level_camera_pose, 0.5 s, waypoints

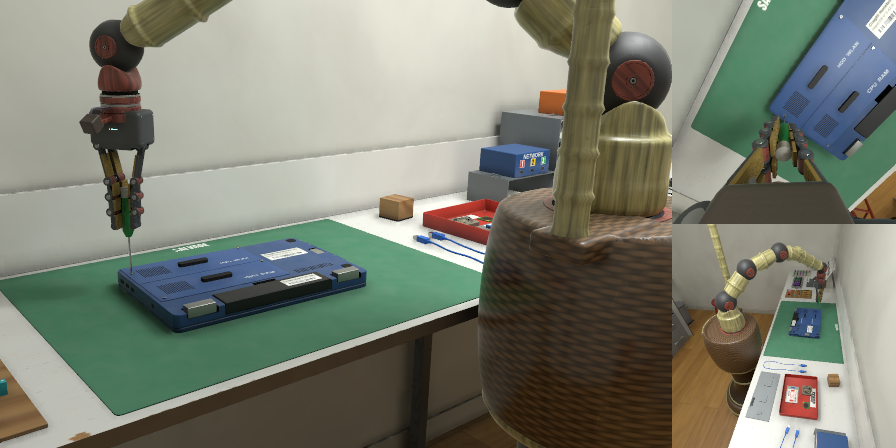R -343 313 1141, 0 100 0, 97 0 -25, 13. Base. Camera 448, 1 27 96, 100 -2 0
R414578535500600500597500475013 B500500500

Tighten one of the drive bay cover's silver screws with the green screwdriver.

R415580535501600500515500401001 B501500500
